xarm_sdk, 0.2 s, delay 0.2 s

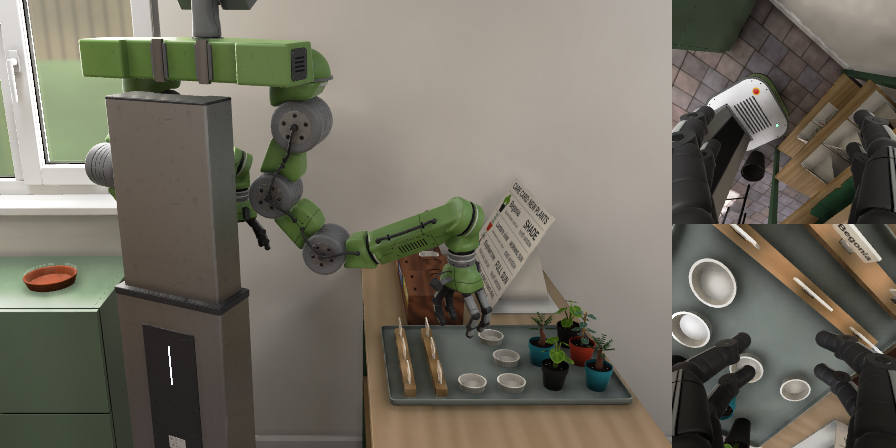R 172 -543 103, 7 -3 -100, 43 90 1, 61, tips 18 -39 147, 18 38 147, -18 39 147, -18 -38 147. L 340 150 117, 0 0 -100, 87 -49 0, 126, tips 18 74 147, 18 -74 147, -18 -74 147, -18 74 147. Base. Camera -1218 -906 797, 86 41 -31, 43 -90 -1
right.set_servo_cartesian([171.7, -543.3, 103.1, 179.6, 4.4, 154.7])
right.set_gripper_position(408)
right.move_thumb(18.4, -38.6, 146.9)
right.move_index(18.4, 38.0, 146.7)
right.move_middle(-18.4, 38.7, 146.8)
right.move_ring(-18.4, -38.3, 146.6)
left.set_servo_cartesian([339.6, 149.6, 117.3, 179.9, 0.1, 60.7])
left.set_gripper_position(850)
left.move_thumb(18.4, 74.0, 146.6)
left.move_index(18.4, -74.0, 146.6)
left.move_middle(-18.4, -74.1, 146.5)
left.move_ring(-18.4, 74.1, 146.5)
base.move(0.0, 0.0, 0.0)

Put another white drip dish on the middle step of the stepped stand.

right.set_servo_cartesian([93.0, -583.0, 81.3, 180.1, 0.9, 154.8])
right.move_thumb(18.5, -37.8, 146.4)
right.move_index(18.4, 38.3, 147.0)
right.move_middle(-18.4, 38.7, 146.1)
right.move_ring(-18.4, -38.3, 147.3)
left.set_servo_cartesian([339.4, 149.2, 117.5, 180.0, 0.1, 60.7])
base.move(-0.2, 0.0, 0.0)
